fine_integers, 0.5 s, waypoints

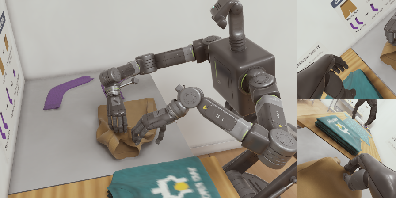R 574 28 883, 0 14 -99, 7 99 14, 0, tips 17 49 120, 23 61 126, 4 58 125, -12 52 122, -27 53 109. L 536 282 992, 25 -6 -97, -95 20 -26, 59, tips 15 -10 124, 21 -84 126, 4 -84 125, -13 -84 122, -28 -86 109. Base. Camera 789 1277 1746, -22 -84 -50, -96 29 -5
57435,2820,88267,-1074,-31319,-2162,0,1685,4932,11964,2261,6101,12649,423,5791,12517,-1249,5187,12181,-2740,5345,10926,53564,28155,99229,-18693,23002,-3082,5908,1481,-997,12432,2110,-8393,12563,360,-8418,12534,-1252,-8421,12167,-2787,-8610,10933,0,0,0

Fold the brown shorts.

57382,2093,88940,-1069,-31336,-2552,0,2152,7911,9957,1908,3131,11233,486,4600,11962,-1295,5206,12173,-2732,5340,10926,53530,28123,99234,-18693,23000,-3074,5946,1489,-1028,12431,2106,-8412,12563,363,-8436,12537,-1248,-8481,12167,-2779,-8608,10934,-47,-19,-1
